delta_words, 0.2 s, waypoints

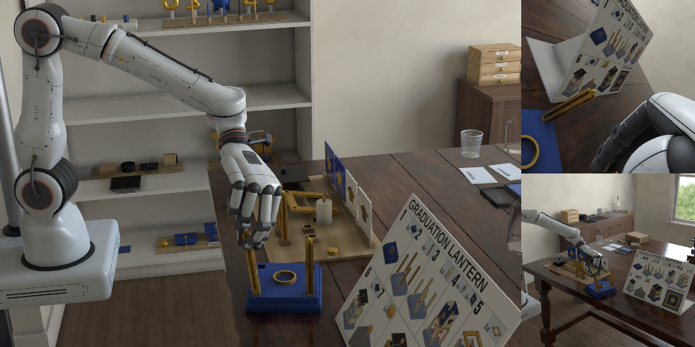R -48 628 1232, -21 93 -29, 59 -12 -80, 9, tips 21 45 176, 34 75 178, 9 76 178, -14 61 80, -31 59 72. Base. Camera 778, -1 37 93, 100 4 0

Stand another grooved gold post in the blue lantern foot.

R right 11 near 11 tipaway 5 tipleft 4 close 9t501514496i498493497m499492497r500500500l501500501
